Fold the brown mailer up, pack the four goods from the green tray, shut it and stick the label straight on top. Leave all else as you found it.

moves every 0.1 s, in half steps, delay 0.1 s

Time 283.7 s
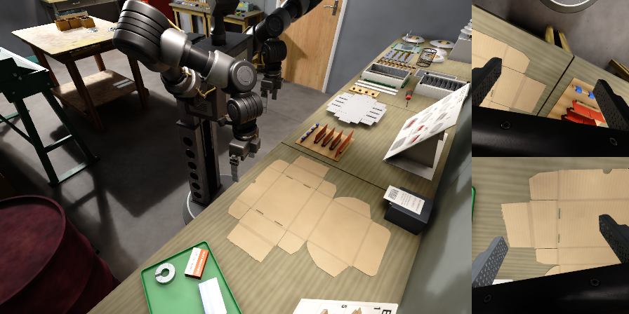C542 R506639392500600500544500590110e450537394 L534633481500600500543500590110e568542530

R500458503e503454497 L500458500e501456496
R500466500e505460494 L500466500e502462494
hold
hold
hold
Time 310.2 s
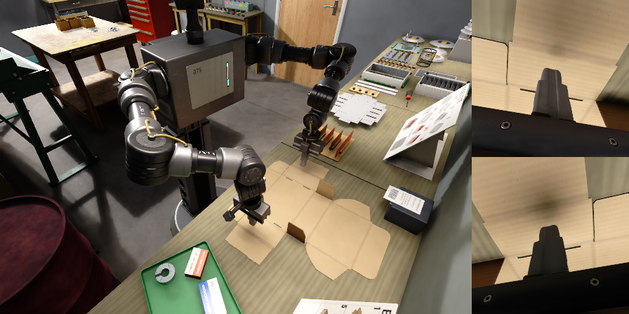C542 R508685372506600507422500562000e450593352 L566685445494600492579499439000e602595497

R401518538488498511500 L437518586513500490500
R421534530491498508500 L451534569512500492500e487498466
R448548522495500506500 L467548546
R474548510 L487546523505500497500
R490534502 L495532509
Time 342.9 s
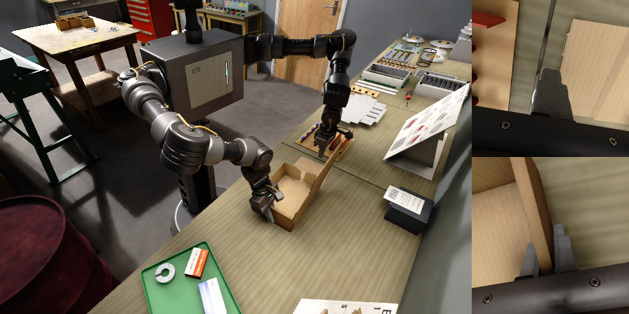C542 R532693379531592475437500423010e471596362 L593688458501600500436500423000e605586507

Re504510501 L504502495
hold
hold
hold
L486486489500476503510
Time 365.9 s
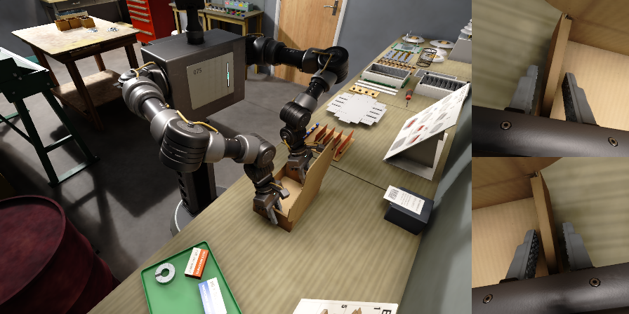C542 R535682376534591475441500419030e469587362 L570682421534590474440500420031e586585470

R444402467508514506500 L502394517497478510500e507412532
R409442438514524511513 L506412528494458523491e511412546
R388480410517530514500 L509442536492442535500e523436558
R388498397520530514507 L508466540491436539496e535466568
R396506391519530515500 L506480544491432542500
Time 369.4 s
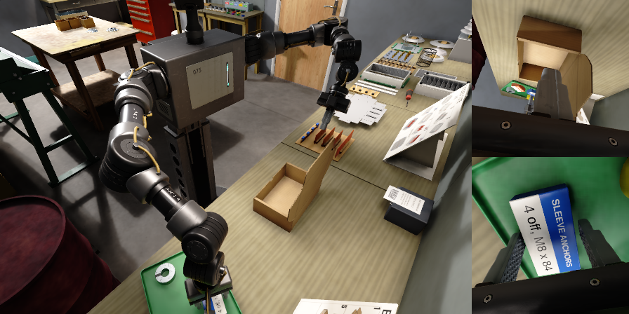C542 R483694313500600500406500465055e441596349 L582643448466582454580500440000e606581543

L499498502
R500496500
R498464499500500500497
R502424501500500500497
R509384515498506499500
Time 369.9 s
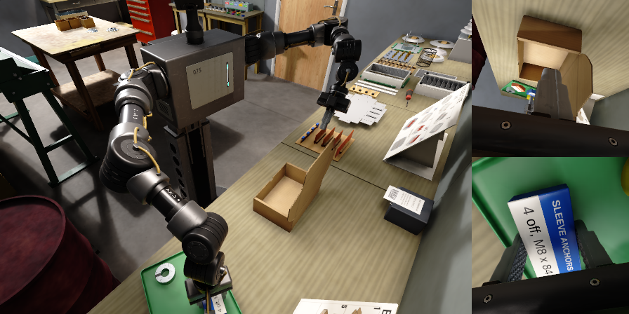C542 R483688312500600500406500465055e439592349 L582643447465582454580500440000e606581543

R519376537500514500500
R538402573500530500500e486438504
R558442605502542501500e505462507
R572476627500550500500e522480508
R577490633500554500500e539482512
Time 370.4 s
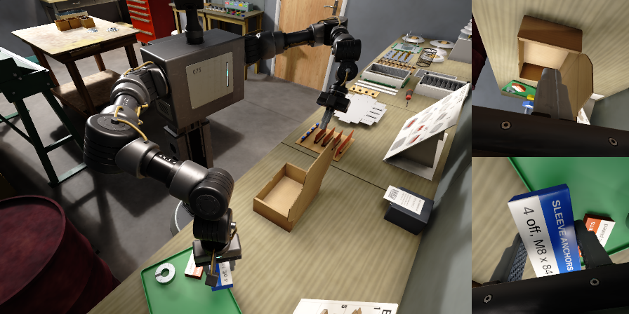C542 R492669330500600500401500488055e438580350 L582643448466582454580500440000e606581543

R579494637500556500500e553488515
R577496636503554500500e569480523
R581496634503548500500e584486530
R583496628503542500500e590492535
R592498625500536500500e600490546
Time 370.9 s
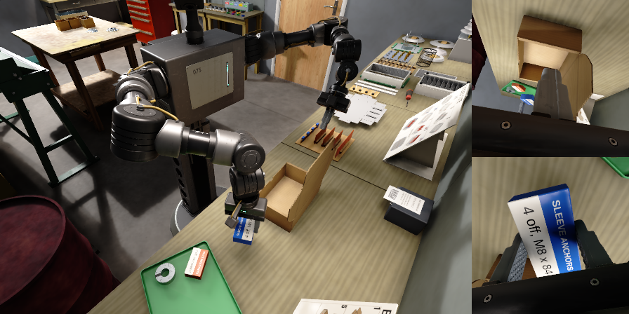C542 R511668361500600500404500529055e454577355 L582643448466582454580500440000e606581543

R594498622500532500500e606490557
R598498617500526500500e607492565
R601496617501524498500
R602498615501522498500
R602498615500520500500
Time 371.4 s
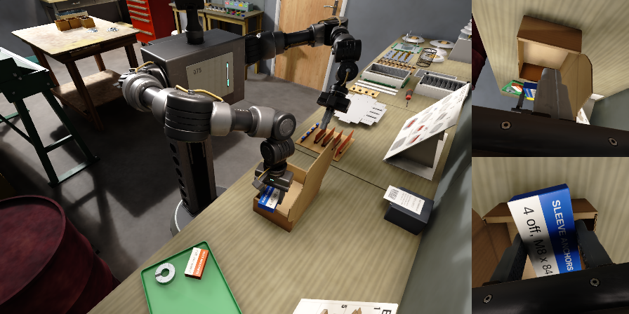C542 R533668388500600500413500549055e479577371 L582643448466582454580500440000e606581543

R602500615500520500500e602510602
R597502611500518500500e593496613
R575514588501516498500
R549526556
R521524525500506500500
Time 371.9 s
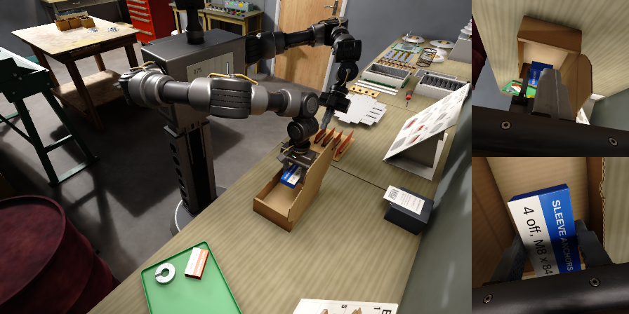C542 R553671411500600500420500561055e498580393 L583643448465582454580500440000e606581543

hold
hold
hold
hold
R500500500
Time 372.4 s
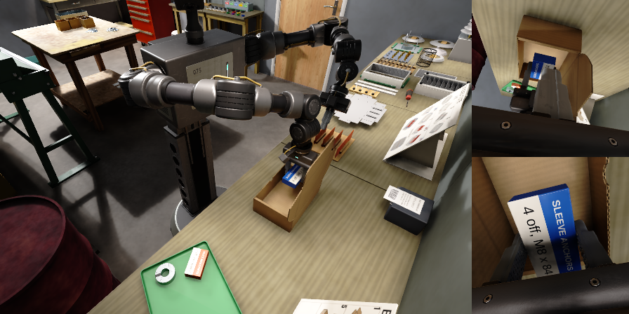C542 R554672412500600500421500561055e499581394 L582643448465582454580500440000e606581543

R500506500
R500532500
R502562501
R503586503
R503588503
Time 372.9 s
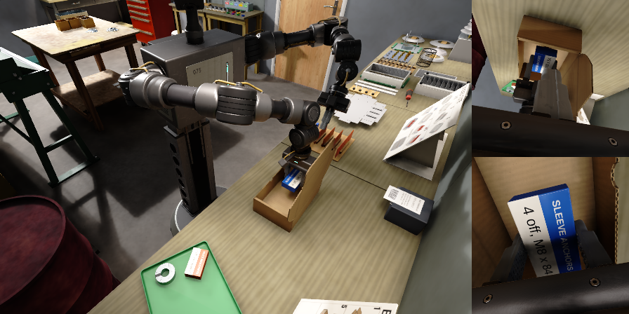C542 R555682412500600500421500561055e501588395 L582643448466582454580500440000e606581543

R502572501
R500552500500500497513
R500526500
hold
hold
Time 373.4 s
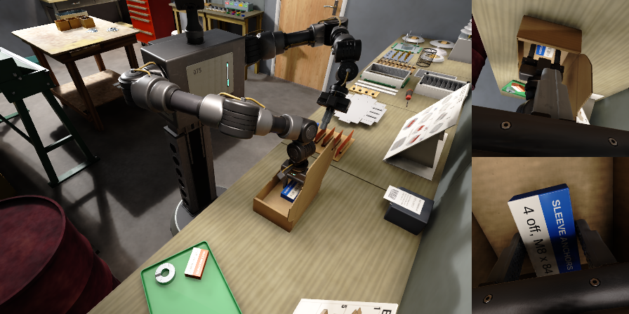C542 R555694412501600500421501561068e502597396 L582643448466582454580500440000e606581543

R499494502
R499460502
R498422499e494436492 L500500500
R492386491500498500500
R480378481
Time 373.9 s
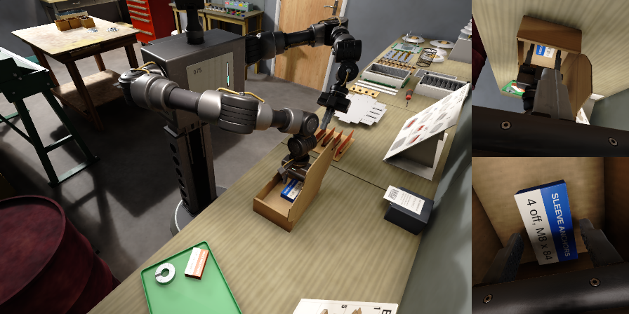C542 R555682412501600500421501561068e500587395 L582643448465582454580500440000e606580543

R450410451502494501500
R420450418502492501500
R398484395500490503500
R391494390500490500500e401478400
R392498392500490500500e398480410
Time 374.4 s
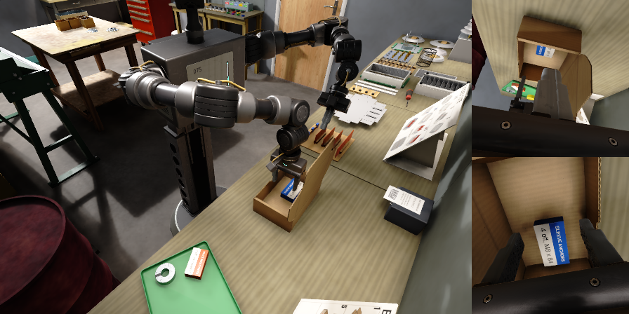C542 R537669394500600500417501556068e484576375 L582643448465582454580500440000e606581543

R392498395500490500500e396486419
R392496395500490500500e392490427
R392500395502488501500e390492435
R388502397502486501500e388492444
R384504399499482502500e383492450
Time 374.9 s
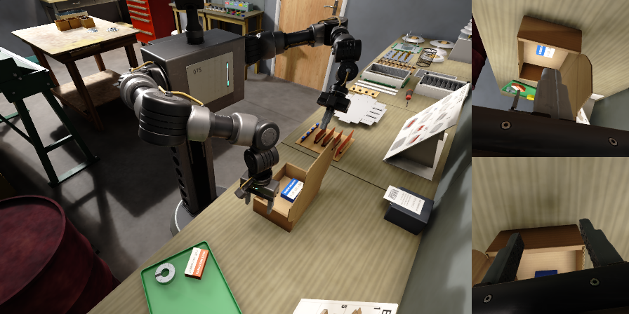C542 R512669370501600500412500548068e457573358 L582643448465582454580500440000e606581543

R380508406500480500500e379496458
R379508411500478500500
R377510414500476500500
R377512417499474502500e380522476
R382522420499474502500
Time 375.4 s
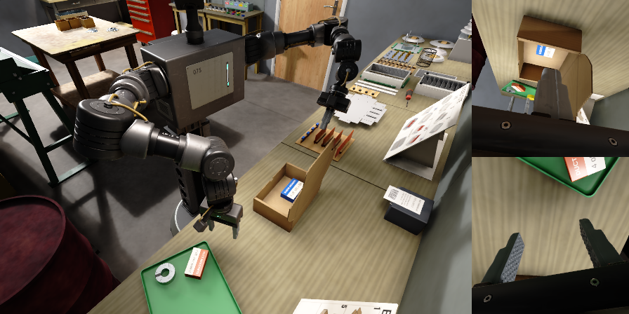C542 R484671349501600500405501531068e429574350 L582643448465582454580500440000e606581543

R394532428500476500500
R427550450500484500500
R465560476e475552492
R491548495e492544494
hold
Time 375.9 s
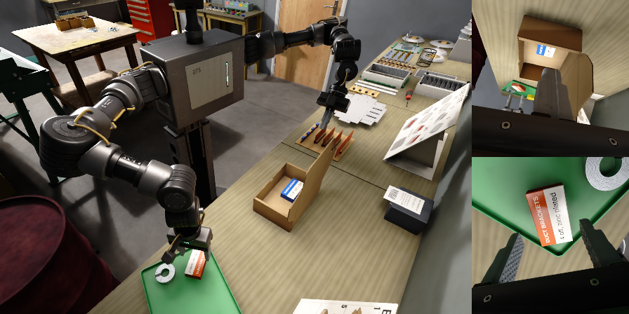C542 R469682339500600501402500520068e415584347 L582643448466582454580500440000e606581543

R503502500
hold
hold
R499526502
R500552503499500502500
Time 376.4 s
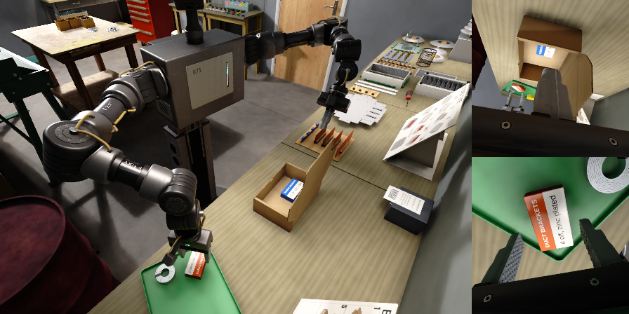C542 R469683338501600500402501521068e415585347 L582643448466582454580500440000e606581543

R499564502
R500552500497500500480
R498532499498500499500
hold
hold
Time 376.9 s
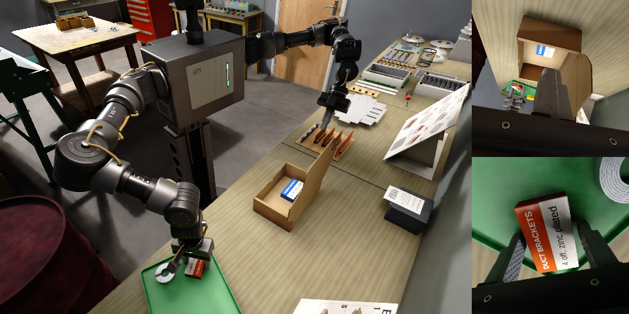C542 R469694339500600499402500520050e418591347 L582643448466582454580500440000e606581543

hold
R500500500500500500496
R500494500
R500462500
R503424503
R514392509500502500500
R529380521500506500500e511430509
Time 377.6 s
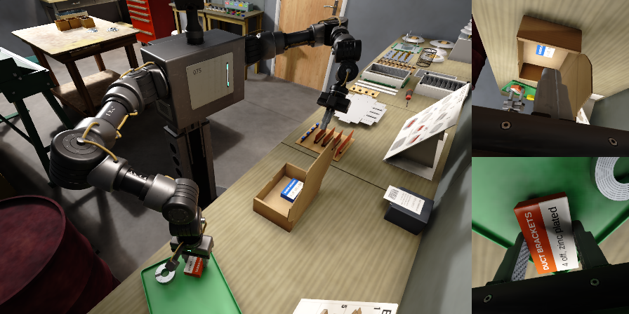C542 R469685339501600499402501521049e415585347 L582643448465582454580500440000e606581543

R561404542502514501500e545440508
R594438562502520501500e583458509
R617474575502526501500e613486510
R625488577500526500500e619494516
R623496583500526500500e626500523
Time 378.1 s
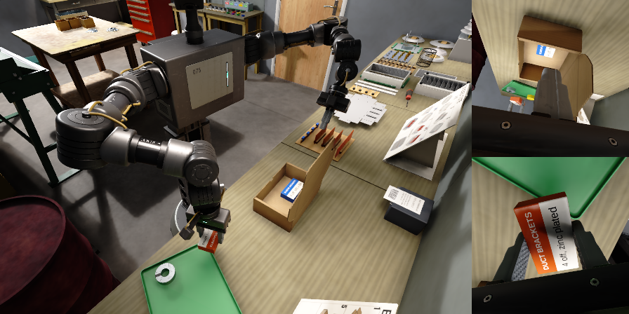C542 R487669351500600500406500534049e434577350 L582643448466582454580500440000e606581543

R621496586500526500500e627504532
R620496591500524500500e626496542
R617498591501522498500e624488553
R614498594500518497500e618486561
R612498597500516497500
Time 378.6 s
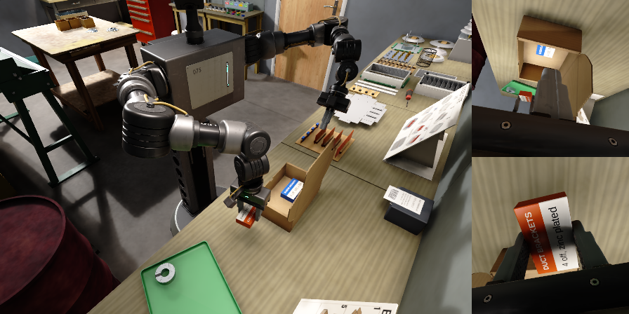C542 R515669371500600500414500552049e463575360 L582643448466582454580500440000e606581543

R608498599498514499500
R603500595500512500500
R578514575500510500500
R551528548
R522526521
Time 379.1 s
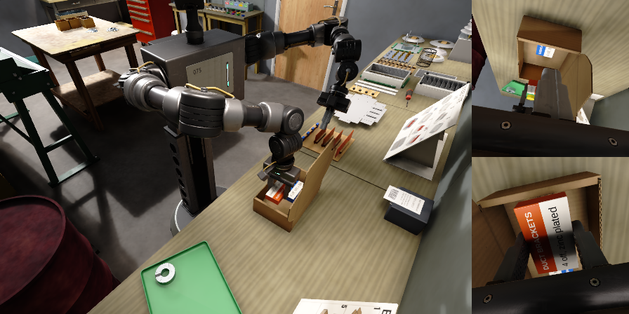C542 R538670392499600499420500560049e484580375 L583643448465582454580500440000e606581543

R508512506501502498500
R498502499
hold
hold
hold
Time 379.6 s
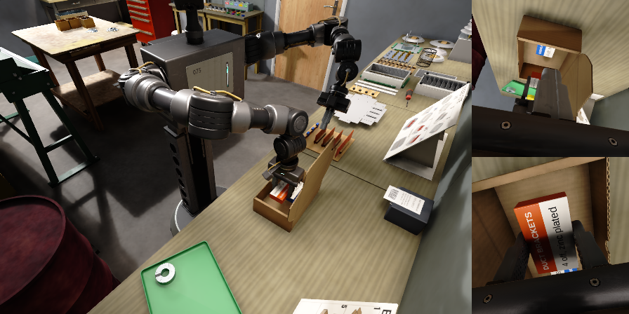C542 R540673393500600500421500561049e485581376 L582643448466582454580500440000e606581543

hold
hold
hold
R497532497
R498564496e509538502
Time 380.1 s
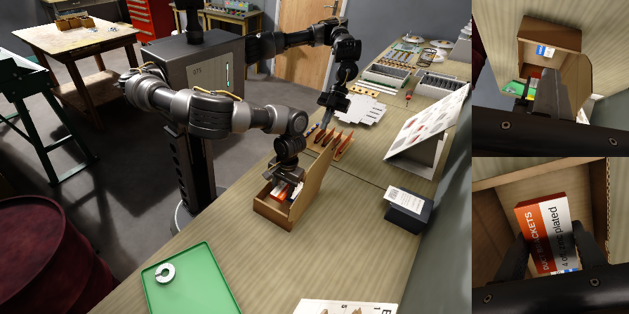C542 R540674393500600500421500561049e485582376 L582643448465582454580500440000e606581543

R498592496
R501588496
R498576499
R498552499498502499513
R499528502
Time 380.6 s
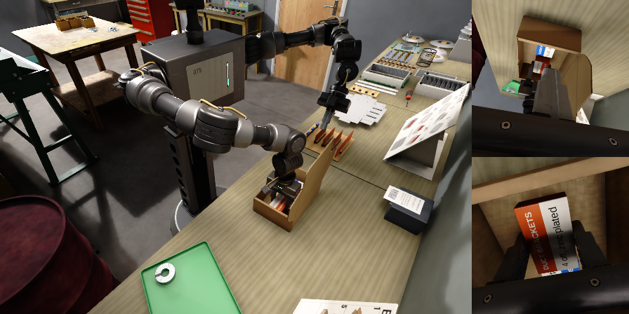C542 R539693392500600500421500561050e488594377 L582643448465582454580500440000e606581543

hold
hold
R498492499
R498460499
R498422499
